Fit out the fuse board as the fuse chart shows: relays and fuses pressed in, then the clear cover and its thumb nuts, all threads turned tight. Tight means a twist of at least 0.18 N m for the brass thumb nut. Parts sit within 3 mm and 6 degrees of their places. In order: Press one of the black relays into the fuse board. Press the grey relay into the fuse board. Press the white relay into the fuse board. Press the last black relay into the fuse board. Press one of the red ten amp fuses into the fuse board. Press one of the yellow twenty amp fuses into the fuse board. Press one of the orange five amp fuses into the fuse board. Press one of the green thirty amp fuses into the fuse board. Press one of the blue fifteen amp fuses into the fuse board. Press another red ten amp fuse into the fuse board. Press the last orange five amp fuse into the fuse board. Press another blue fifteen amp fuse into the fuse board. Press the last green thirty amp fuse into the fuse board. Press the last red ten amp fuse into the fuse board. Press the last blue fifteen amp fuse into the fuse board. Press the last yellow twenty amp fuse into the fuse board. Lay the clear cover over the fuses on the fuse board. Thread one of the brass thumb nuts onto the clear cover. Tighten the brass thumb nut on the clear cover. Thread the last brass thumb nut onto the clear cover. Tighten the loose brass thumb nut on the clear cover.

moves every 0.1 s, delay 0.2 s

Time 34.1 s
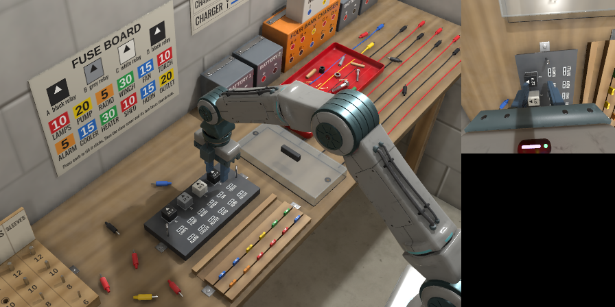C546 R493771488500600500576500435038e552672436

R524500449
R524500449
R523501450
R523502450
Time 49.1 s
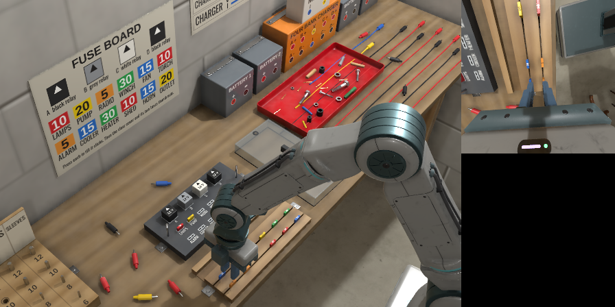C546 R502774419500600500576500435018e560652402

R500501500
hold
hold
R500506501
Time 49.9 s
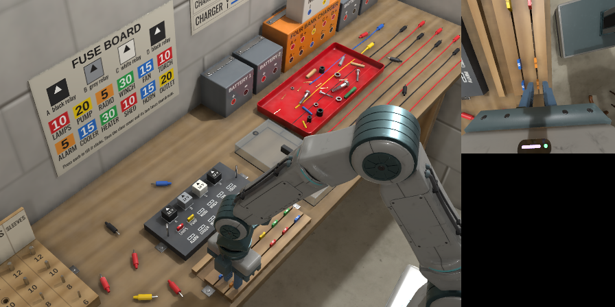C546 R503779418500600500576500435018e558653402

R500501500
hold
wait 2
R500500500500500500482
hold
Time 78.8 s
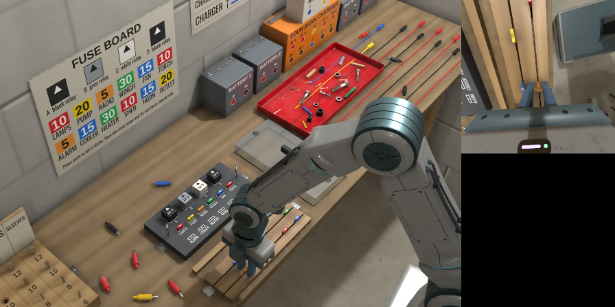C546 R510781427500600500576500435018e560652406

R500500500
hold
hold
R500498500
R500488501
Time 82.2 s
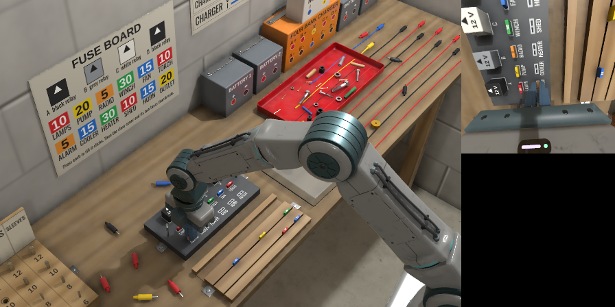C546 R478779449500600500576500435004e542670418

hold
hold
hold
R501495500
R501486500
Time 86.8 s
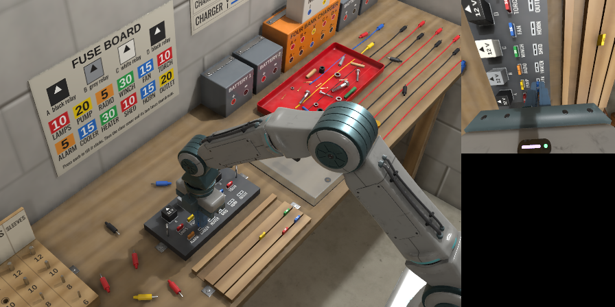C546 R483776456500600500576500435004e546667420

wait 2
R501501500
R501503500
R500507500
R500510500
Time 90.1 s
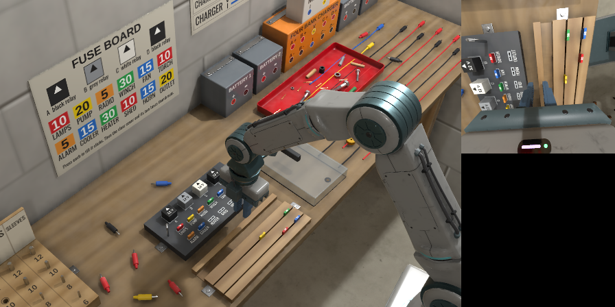C546 R511772462499600500576500435018e563655421

R542506510
R530508506
R515507503
R505505501
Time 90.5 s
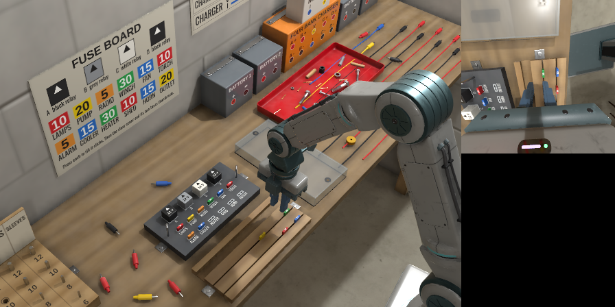C546 R532773467499600500576500435018e573651423

hold
hold
hold
R499506500e494503500
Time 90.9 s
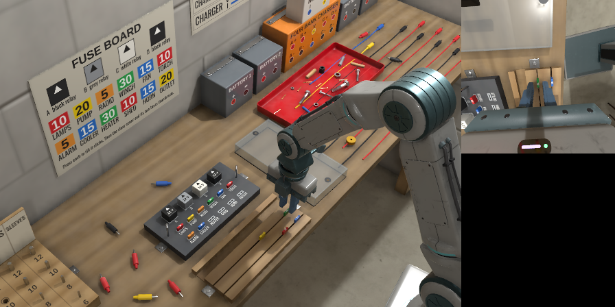C546 R536776468500600500576500435018e574651424

R499513500
R499513500
R500508500
R500504500
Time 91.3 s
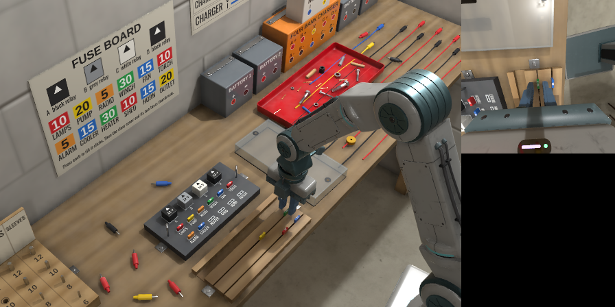C546 R535778468500600500576500435018e572653425

hold
hold
hold
R500500500500500500482
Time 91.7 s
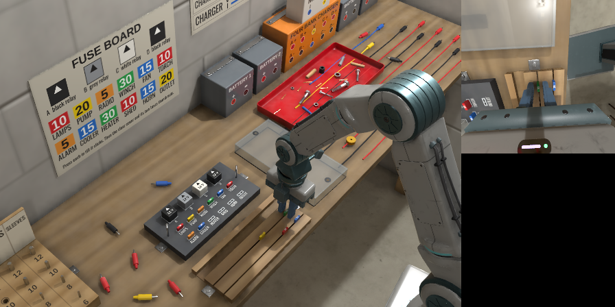C546 R535781468500600500576500435018e571654426

hold
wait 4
R500498500
R499490500
R495482499
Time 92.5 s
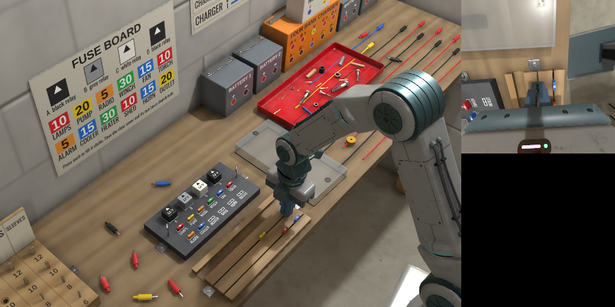C546 R535781468500600500576500435004e571654426

R480484497
R463492496
R453498496
R452499495
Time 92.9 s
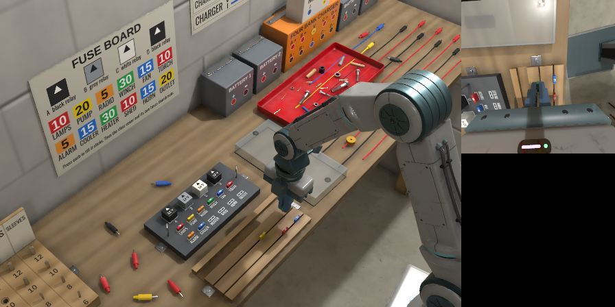C546 R532775468500600500576500435004e572652423

R452499494
R451500494
R451501495
R454501495
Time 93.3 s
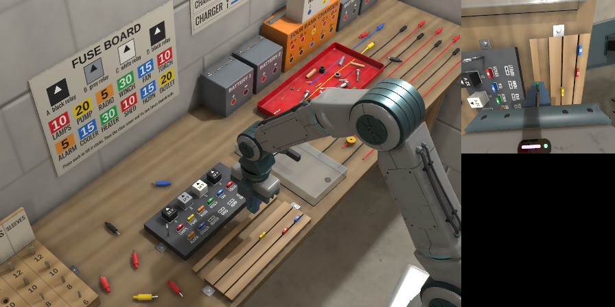C546 R512774465500600500576500435004e562657423

R463501496
R473501497
R486503499
R495504499
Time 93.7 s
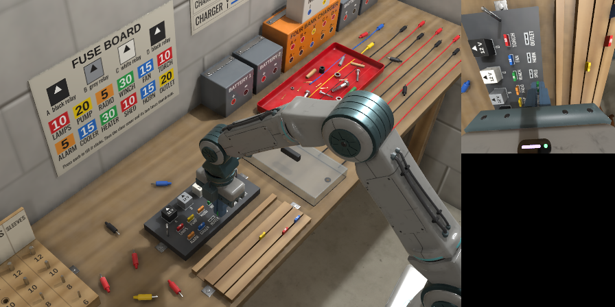C546 R493775463500600500576500435004e552664424

R500503500
hold
hold
hold
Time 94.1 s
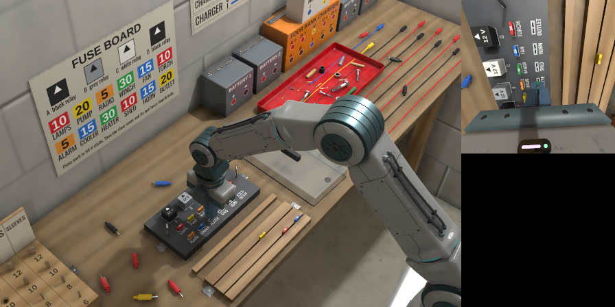C546 R489776462500600500576500435004e549666424

R501502500
R501504500
R500507500
R500509500
R500511500
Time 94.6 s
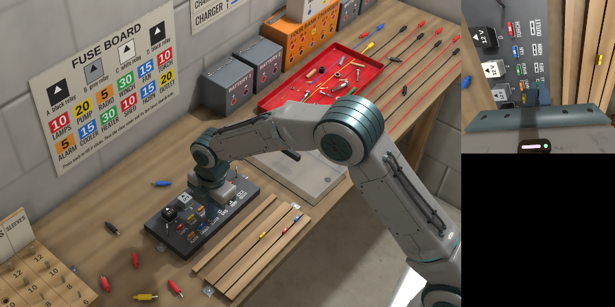C546 R489777463500600500576500435004e549666424

R500514500
R500514500
hold
hold
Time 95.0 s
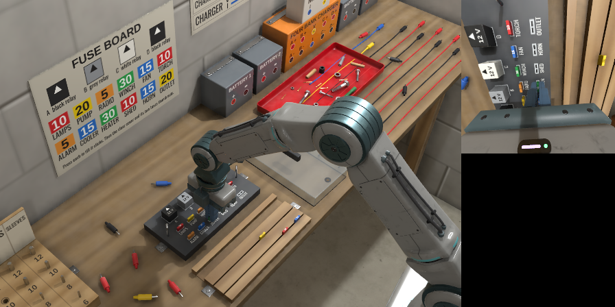C546 R489779462500600500576501435004e548668425

R500504500
R500500500
R501499500
hold
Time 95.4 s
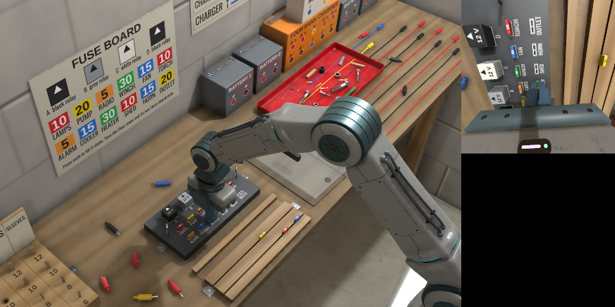C546 R489779463500600500576500435004e548668425

hold
R500499500500500500514
hold
R500499500
hold
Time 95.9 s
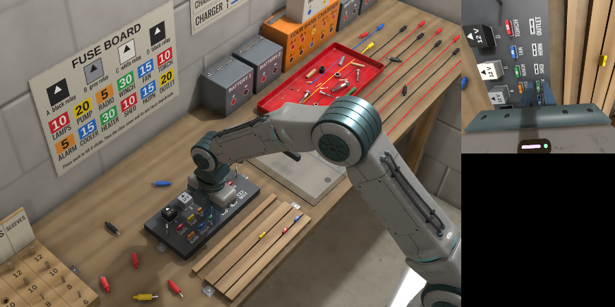C546 R489779462500600500576500435018e549667425

R501495500
R502486500
R512481497
R528484494
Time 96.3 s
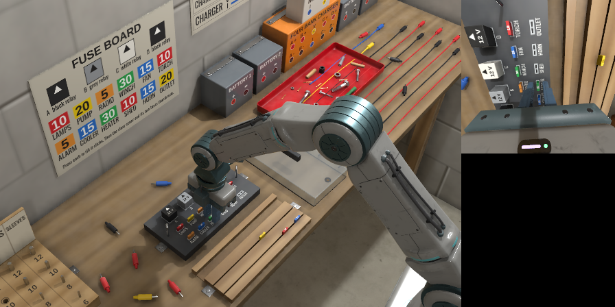C546 R490778463500600500576500435018e549667424

R541490491e525476487
R547496491
R547499490
R548500490
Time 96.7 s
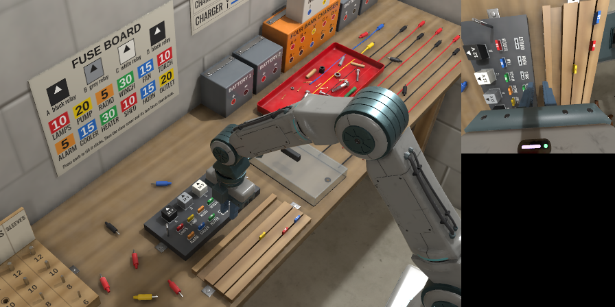C546 R502772460499600500576501435018e557659421

R547501490
R547503490
R540506492
R529508494
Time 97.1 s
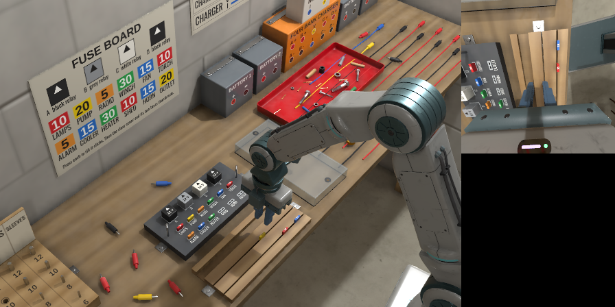C546 R523772456499600500576501435018e569651417

R517508496
R507506498
R502503500
hold
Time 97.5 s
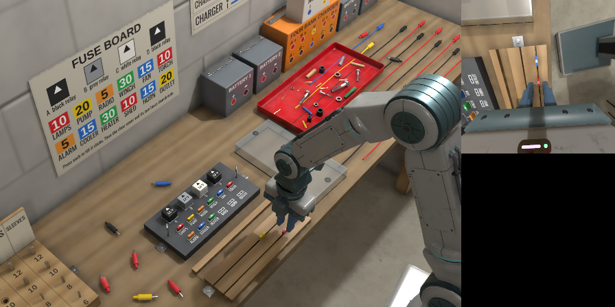C546 R534775454499600500576500435018e575648416

hold
R500500500
hold
R500504500
R500510500
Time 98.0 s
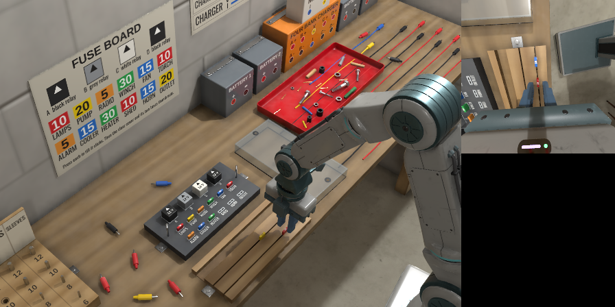C546 R534776454500600500576500435018e574648416

R500512501
R500510501
R500506500
hold
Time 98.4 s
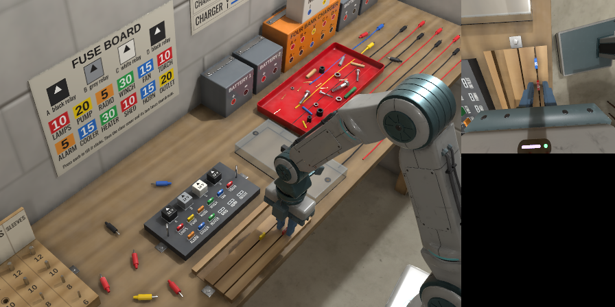C546 R534780454500600500576500435018e572650418

hold
hold
R500500500500500500482
hold
hold
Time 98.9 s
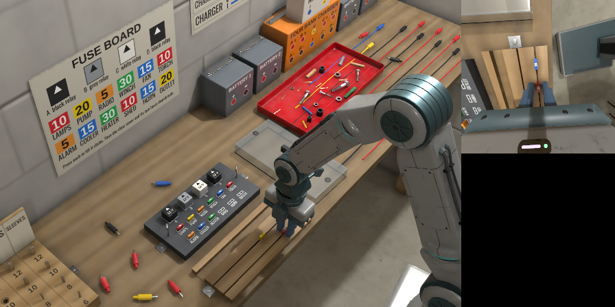C546 R534781454500600500576500435018e572650419

hold
R498494501
R495484502
R484482506
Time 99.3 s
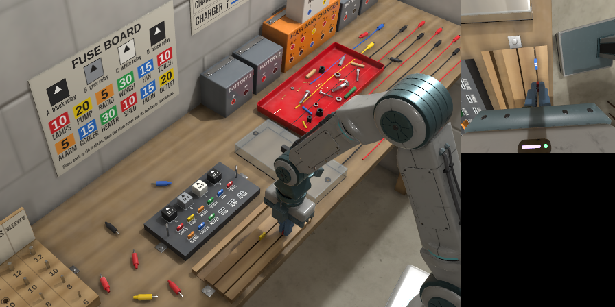C546 R534781454500600500576500435004e571650419

R467488514
R455496519
R450500521
R451500520
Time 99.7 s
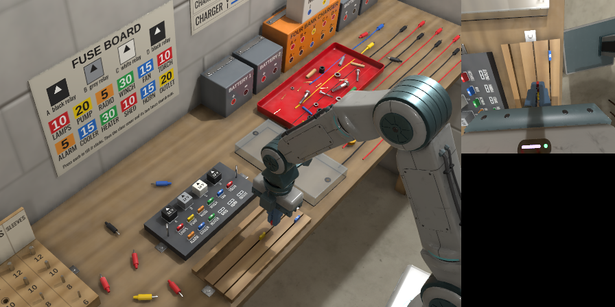C546 R524775458500600500576500435004e571651418

R451500521e470523511
R456501518
R466502514
R479502510
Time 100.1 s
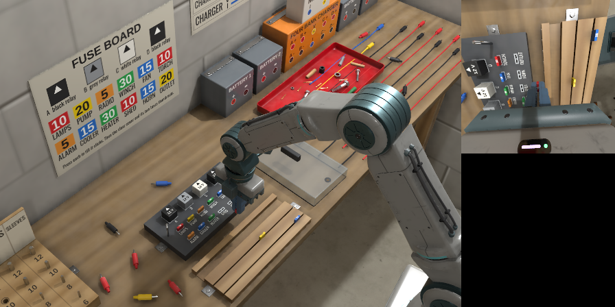C546 R503775466500600500576500435004e558659424

R491504505
R498504501
hold
hold
